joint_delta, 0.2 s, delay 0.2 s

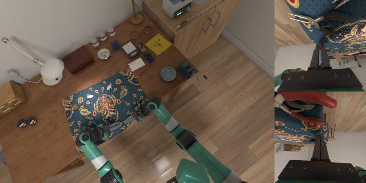R joints -12 62 45 -133 87 114, 528 90 774, 9 76 -65, -99 12 0, 0. L joints 12 70 32 -134 103 93, 534 141 777, 6 -70 -71, 100 8 0, 6. Torso joints 95. Base. Camera 359 4 1697, 32 -7 -95, -47 -88 -10

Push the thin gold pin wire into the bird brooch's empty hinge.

R493502491508486500500 L495496501505498502497 B500500500
